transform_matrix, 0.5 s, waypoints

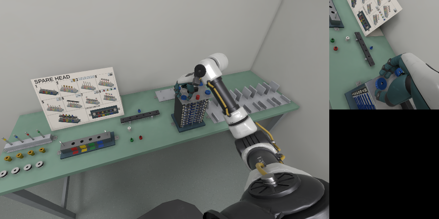R 510 -382 244, 0 0 -100, 90 43 0, 33, tips 15 23 124, 23 71 125, 6 72 125, -10 40 63, -21 39 59. Base. Head -28 45. Camera 67 -44 713, 62 -33 -71, -47 -88 0
matrix: -0.434 0.901 -0.001 0.510 0.901 0.434 0.002 -0.382 0.002 0.000 -1.000 0.244; gripper: 0.033; thumb: 0.015 0.023 0.124; index: 0.023 0.071 0.125; middle: 0.006 0.072 0.125; ring: -0.010 0.040 0.063; little: -0.021 0.039 0.059
base: 0.000 0.000 0.000
head: -0.487 0.786

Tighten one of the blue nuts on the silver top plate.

matrix: -0.431 0.903 0.000 0.509 0.903 0.431 0.003 -0.384 0.003 0.001 -1.000 0.242; gripper: 0.032; thumb: 0.015 0.025 0.124; index: 0.024 0.068 0.125; middle: 0.006 0.069 0.125; ring: -0.010 0.040 0.066
base: 0.000 -0.001 0.000
head: -0.475 0.791
